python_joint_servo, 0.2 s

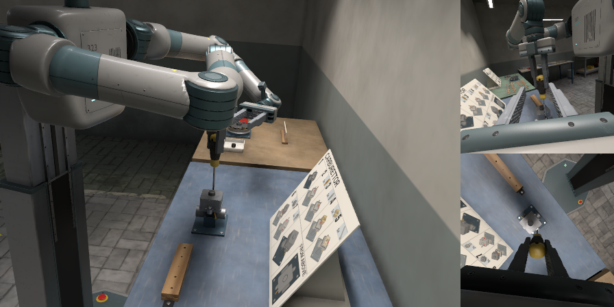R joints 84 0 -86 112 -95 96 58, 413 119 247, 0 0 -100, -80 60 0, 33. L joints 70 72 -100 100 -4 70 62, 449 262 286, -17 -99 -3, -99 17 1, 56. Torso joints 822. Base. Camera 743 -910 660, -25 90 -37, 96 29 6
right.servo_j([1.460, 0.004, -1.494, 1.948, -1.654, 1.680, 1.009])
right.gripper.move(0.033)
left.servo_j([1.230, 1.265, -1.752, 1.743, -0.063, 1.227, 1.078])
left.gripper.move(0.056)
torso.move(0.822)
base.move(0.000, 0.000, 0.000)

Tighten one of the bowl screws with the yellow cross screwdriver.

right.servo_j([1.433, 0.000, -1.474, 1.947, -1.671, 1.712, 1.592])
right.gripper.move(0.000)
